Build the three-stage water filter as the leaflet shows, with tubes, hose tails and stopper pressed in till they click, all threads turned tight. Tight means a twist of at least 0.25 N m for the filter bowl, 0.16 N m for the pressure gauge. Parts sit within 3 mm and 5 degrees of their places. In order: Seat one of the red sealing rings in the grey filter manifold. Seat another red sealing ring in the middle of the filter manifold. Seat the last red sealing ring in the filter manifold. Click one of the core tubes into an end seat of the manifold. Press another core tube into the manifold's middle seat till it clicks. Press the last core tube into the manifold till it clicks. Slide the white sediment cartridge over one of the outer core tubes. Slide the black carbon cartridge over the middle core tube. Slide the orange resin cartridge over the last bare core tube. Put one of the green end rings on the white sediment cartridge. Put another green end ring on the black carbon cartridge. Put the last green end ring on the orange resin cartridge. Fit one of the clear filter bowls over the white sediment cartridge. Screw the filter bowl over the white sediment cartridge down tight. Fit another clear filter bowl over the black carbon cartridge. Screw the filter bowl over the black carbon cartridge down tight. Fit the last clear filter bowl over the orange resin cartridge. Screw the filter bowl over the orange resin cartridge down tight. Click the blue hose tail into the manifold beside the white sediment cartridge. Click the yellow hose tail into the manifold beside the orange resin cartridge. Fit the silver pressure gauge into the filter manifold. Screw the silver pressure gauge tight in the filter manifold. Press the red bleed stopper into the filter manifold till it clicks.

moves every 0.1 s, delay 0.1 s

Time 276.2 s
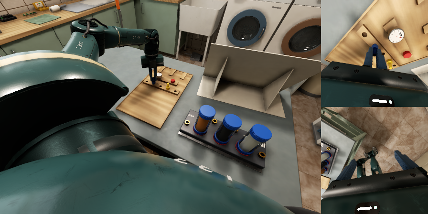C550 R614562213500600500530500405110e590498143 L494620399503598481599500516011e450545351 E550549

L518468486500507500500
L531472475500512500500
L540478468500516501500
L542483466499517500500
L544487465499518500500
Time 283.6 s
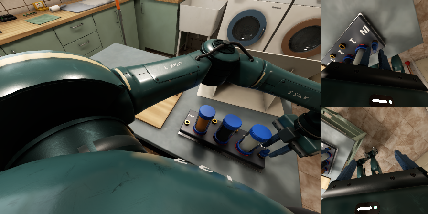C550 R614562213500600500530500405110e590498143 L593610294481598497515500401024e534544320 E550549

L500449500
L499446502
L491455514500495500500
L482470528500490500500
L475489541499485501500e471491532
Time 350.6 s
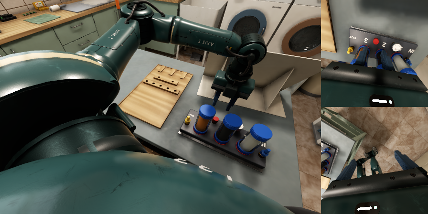C550 R614561213500600500530500405110e589498143 L558593331501600500587500451039e484532352 E550549

L471453506
L463461508
L459473509
L459485508
L468495506
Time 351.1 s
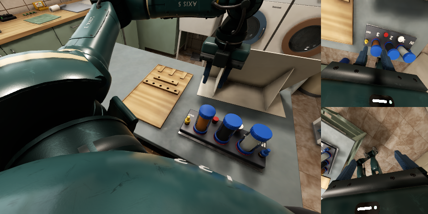C550 R614561213500600500530500405110e589498143 L543573335500600500587500451039e470526353 E550549

L478499504
L489500502
hold
hold
hold
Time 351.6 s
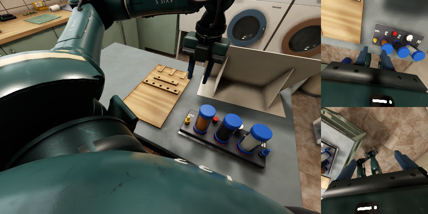C550 R614561213500600500530500405110e589498143 L533572337500600500587500451039e460527352 E550549

hold
hold
hold
hold
hold
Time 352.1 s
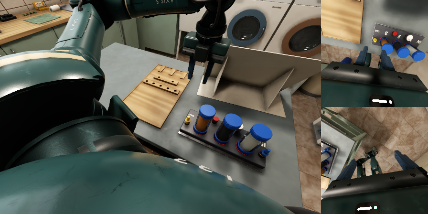C550 R614561213500600500530500405110e589498143 L533572337499600500587500452039e460527352 E550549

hold
hold
hold
hold
hold
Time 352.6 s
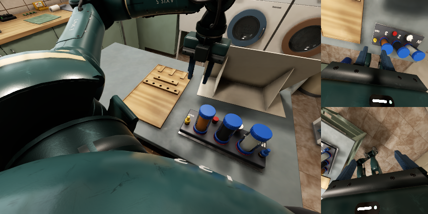C550 R614561213500600500530500405110e589498143 L533572337499600500587500452039e460527352 E550549

done
